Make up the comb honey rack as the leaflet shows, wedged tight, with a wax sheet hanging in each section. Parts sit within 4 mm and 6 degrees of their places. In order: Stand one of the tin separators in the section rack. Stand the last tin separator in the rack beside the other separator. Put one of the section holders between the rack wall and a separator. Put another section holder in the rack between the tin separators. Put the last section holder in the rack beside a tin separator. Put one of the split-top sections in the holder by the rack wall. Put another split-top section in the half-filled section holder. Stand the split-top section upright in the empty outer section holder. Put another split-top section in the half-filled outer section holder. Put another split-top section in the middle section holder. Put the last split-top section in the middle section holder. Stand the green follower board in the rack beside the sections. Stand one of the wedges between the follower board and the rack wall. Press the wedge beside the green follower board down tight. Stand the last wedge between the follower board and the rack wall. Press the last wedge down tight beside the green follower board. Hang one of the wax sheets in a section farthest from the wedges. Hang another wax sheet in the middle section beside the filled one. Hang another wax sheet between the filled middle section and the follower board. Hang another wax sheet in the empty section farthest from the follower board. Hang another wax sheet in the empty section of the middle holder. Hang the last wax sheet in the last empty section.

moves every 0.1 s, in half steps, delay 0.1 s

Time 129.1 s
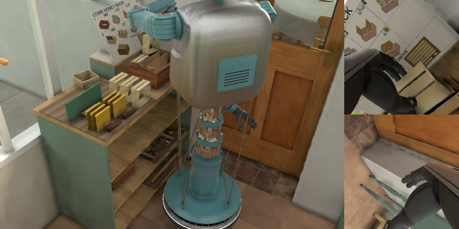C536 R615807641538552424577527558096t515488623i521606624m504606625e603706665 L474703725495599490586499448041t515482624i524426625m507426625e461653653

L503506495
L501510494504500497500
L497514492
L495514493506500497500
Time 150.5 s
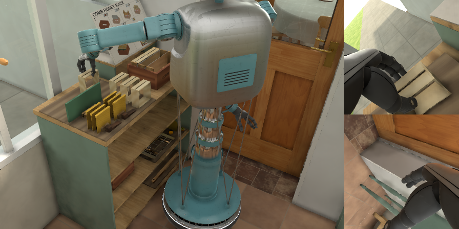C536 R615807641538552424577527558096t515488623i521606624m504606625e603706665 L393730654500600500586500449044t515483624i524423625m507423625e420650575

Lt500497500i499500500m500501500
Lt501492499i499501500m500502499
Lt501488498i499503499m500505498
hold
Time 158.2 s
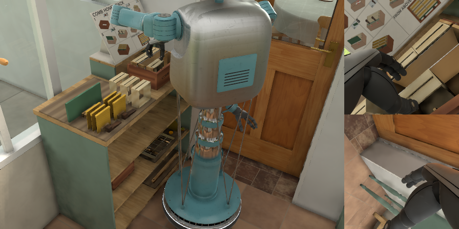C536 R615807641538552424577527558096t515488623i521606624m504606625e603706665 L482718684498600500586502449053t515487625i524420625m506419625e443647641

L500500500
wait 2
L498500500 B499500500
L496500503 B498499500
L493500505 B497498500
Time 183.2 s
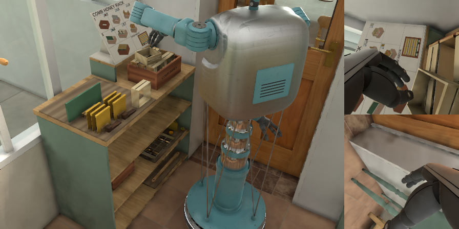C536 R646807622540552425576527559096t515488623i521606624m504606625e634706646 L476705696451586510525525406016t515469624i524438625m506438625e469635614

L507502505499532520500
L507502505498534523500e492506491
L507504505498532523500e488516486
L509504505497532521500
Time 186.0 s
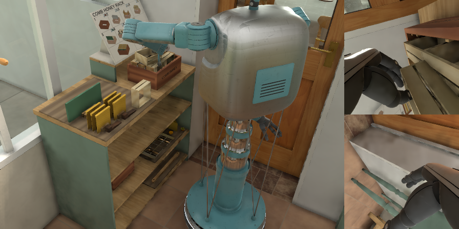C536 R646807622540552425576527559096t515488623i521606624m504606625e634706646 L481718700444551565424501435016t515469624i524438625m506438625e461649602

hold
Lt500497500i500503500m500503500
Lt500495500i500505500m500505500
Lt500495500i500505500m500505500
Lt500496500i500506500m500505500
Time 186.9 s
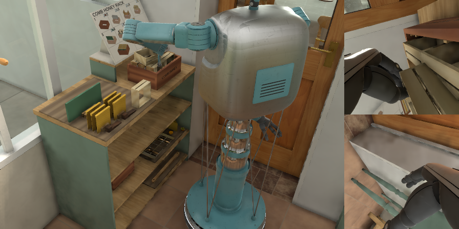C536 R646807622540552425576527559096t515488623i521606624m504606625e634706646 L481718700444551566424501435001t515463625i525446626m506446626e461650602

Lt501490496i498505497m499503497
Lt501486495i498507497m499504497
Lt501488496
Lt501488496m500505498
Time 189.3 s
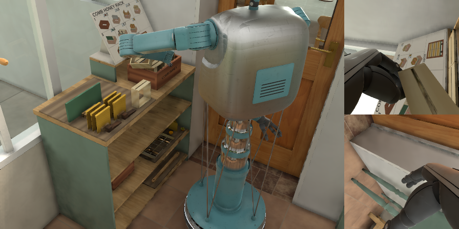C536 R646807622540552425576527559096t515488623i521606624m504606625e634706646 L466705682428550548491561421000t515461624i524447625m507447625e458661588

L478498475519472483500
L478500475521472482500
L480500475522472484500
L480500475520472485500
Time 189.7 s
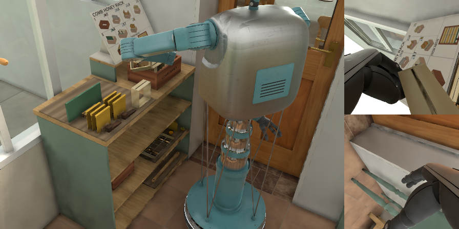C536 R646807622540552425576527559096t515488623i521606624m504606625e634706646 L461705676426554540515572432000t515461624i524447625m507447625e459665587

L480498475519472483500
L478498475521472482500
L478500475521474482500e504508501
L477500473519472483500
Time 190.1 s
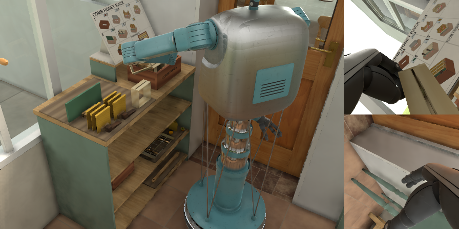C536 R646807622540552425576527559096t515488623i521606624m504606625e634706646 L457705670426558534537578449000t515461624i524447625m507447625e461669587

L477498473519472483500
L478498475521472482500
L478498475521472482500
L478500475519472483500
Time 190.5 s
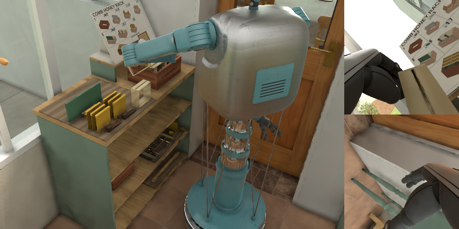C536 R646807622540552425576527559096t515488623i521606624m504606625e634706646 L452705664427563528556578471000t515461624i524447625m507447625e461670586

L478500475519472483500
L478498475519472483500
L480498475520474485500
L487498484513484490500
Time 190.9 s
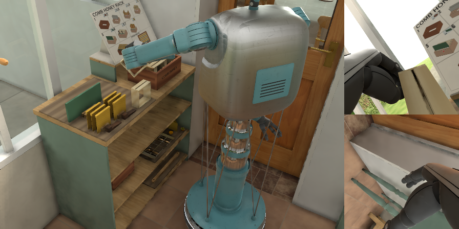C536 R646807622540552425576527559096t515488623i521606624m504606625e634706646 L447705659431568523570572496000t515461624i524447625m507446625e462673585

hold
hold
hold
L492500491509488494500e512526488
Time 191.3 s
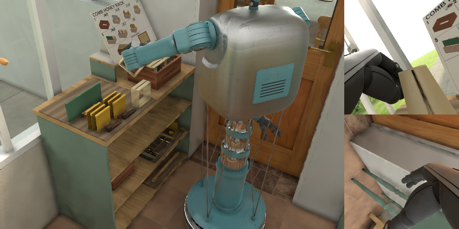C536 R646807622540552425576527559096t515488623i521606624m504606625e634706646 L446705656432570522573568505000t515461624i524447625m507446625e462673585

L483500481518478487500e526554473
L477500473519474483500e534562470
L475498472519472483500e535556478
L475500472521472482500t501490497i499504499m499504498e536550486
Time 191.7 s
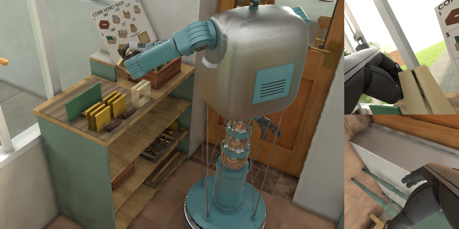C536 R646807622540552425576527559096t515488623i521606624m504606625e634706646 L443705653436574521577561521000t515461624i524447625m507446625e467682581

L475504474521472482500e537544490
L475506474521472482500t501492497i499503499e536538496
L477506473520472485500e534532498
L477512471520472485500e531528501
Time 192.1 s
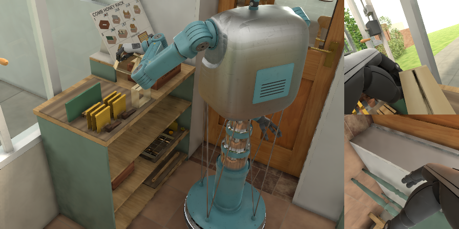C536 R646807622540552425576527559096t515488623i521606624m504606625e634706646 L438705647442579520577545545000t515461624i524447625m506446625e474691578

L477516473521472482500e529524501
L477522473521472482500e534526507
L477530473519472483500e544530509
L477548473519472483500e552534510
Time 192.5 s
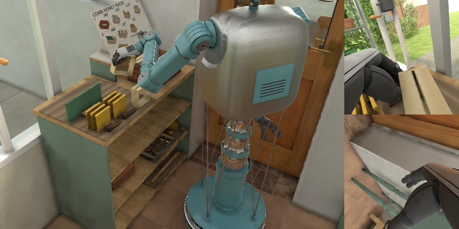C536 R646807622540552425576527559096t515488623i521606624m504606625e634706646 L433709641449583521570526566000t515461624i524447625m506447625e481697578

L477566473520474485500t500490497e554532509
L482586477516476487500t501489497i499504499
L485596482514480489500t501488496i499505499m500505498
L489586486511486492500i499505498
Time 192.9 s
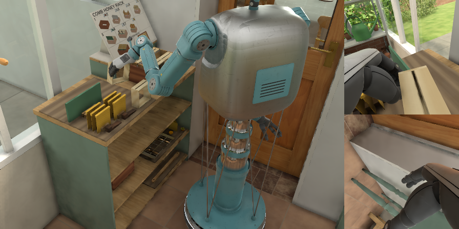C536 R646807622540552425576527559096t515488623i521606624m504606625e634706646 L428723636455586524558508581000t515460624i524447625m506447625e491703580

L492564489507490495500i499506498
L497536494
L500512498502498498500
L500500500t500491497i499504498m499505498
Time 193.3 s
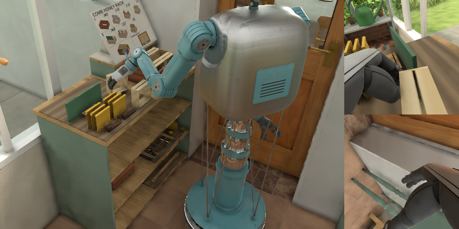C536 R646807622540552425576527559096t515488623i521606624m504606625e634706646 L427737634457587525551501586000t515460624i524447626m507446625e495705580

Lt500493498m499504499
Li499503499
hold
L498504500500502502500t501492497i499504499m500504498
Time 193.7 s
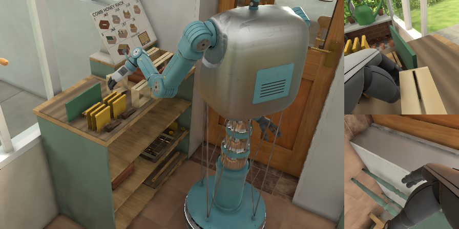C536 R646807622540552425576527559096t515488623i521606624m504606625e634706646 L427737634457587525551500586000t515460624i524447625m506447625e495705580

L496516501
L498524500500502500500
L500520500
L500514500t500496499i499502499m500502499
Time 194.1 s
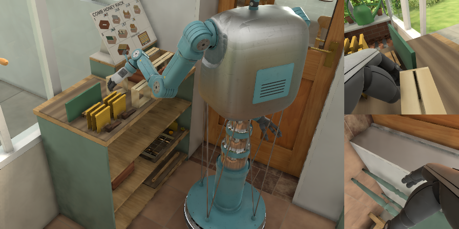C536 R646807622540552425576527559096t515488623i521606624m504606625e634706646 L426740634457586526552501586000t515460624i524447626m506447625e495705580

Lt499500500i499500500m500500501
Lt500501500i500499500m500499500
Lt500502500i500498500m500498500
Lt500502500i500498500m500497500
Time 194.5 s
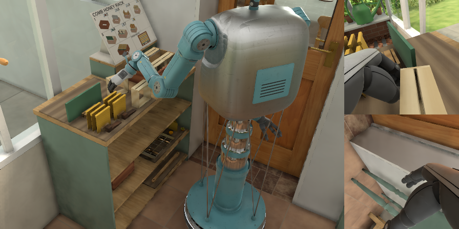C536 R646807622540552425576527559096t515488623i521606624m504606625e634706646 L426742634457587526552500585000t514461624i524446626m506447626e496706580

Lt500503500i500497500m500496500
Lt501506500i500492500m500492500
hold
hold
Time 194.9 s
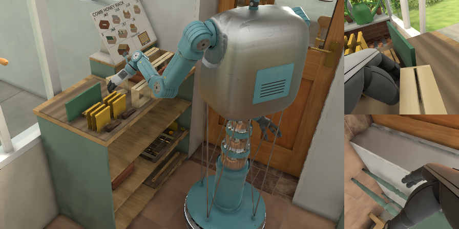C536 R646807622540552425576527559096t515488623i521606624m504606625e634706646 L426742634457587526552500585007t514465624i524442626m506442625e496706580

hold
hold
hold
L502492500
L508478497
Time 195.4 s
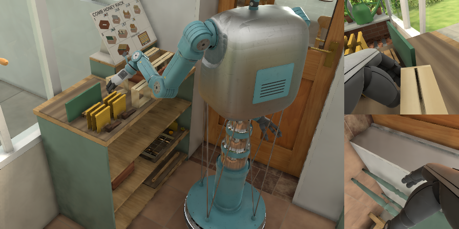C536 R646807622540552425576527559096t515488623i521606624m504606625e634706646 L426742634457587526552500585015t515468624i524437626m506437625e496706580

L511468492
L511464492
L509456494500500500500e490498491
L507444495
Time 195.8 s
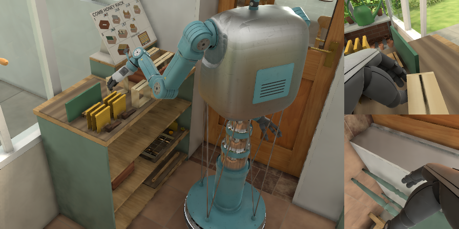C536 R646807622540552425576527559096t515488623i521606624m504606625e634706646 L428736633457586526552500585015t515468624i524437626m506437625e496706578

L504440497
L502446500
L500462500e498496512
L498482500
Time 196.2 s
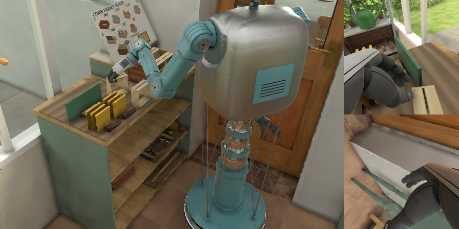C536 R646807622540552425576527559096t515488623i521606624m504606625e634706646 L429724632457586526552500585016t515468624i524437626m506437625e493705578

L500496500
hold
hold
L500500502498510500500t500506501i500495500m500495500
L501500504494520499500t500512501i500489500m500489500
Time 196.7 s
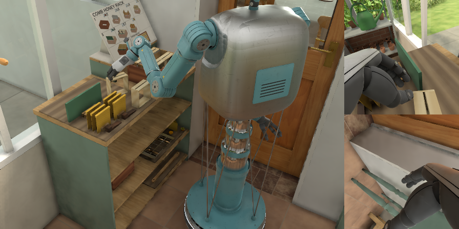C536 R646807622540552425576527559096t515488623i521606624m504606625e634706646 L429722632457586526552500585016t515468624i524437626m506437625e493705579

L499498506490528500500t500516501i500485500m500484500
L499496508490532500500t500515500i500486500m500486500
L502498510490536500500
L500498510488536500500
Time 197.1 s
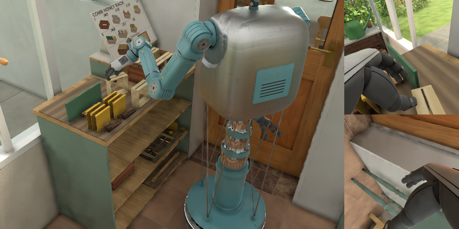C536 R646807622540552425576527559096t515488623i521606624m504606625e634706646 L430721633462588528567505574046t515483625i524422626m507422625e492705575

L500498510488536498500
L499498508488536498500
L499498508490536500500e476488467
L501498508490536500500
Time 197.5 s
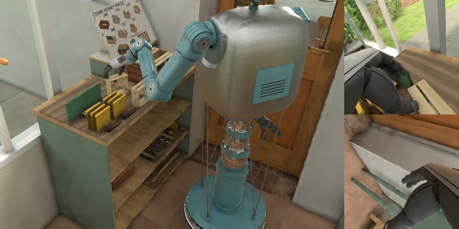C536 R646807622540552425576527559096t515488623i521606624m504606625e634706646 L430721635471591529585510552054t515488625i524419626m507418625e489704569

L500496510489538498500
L500498510488538498500
L500498510488536500500
L502498510490536500500
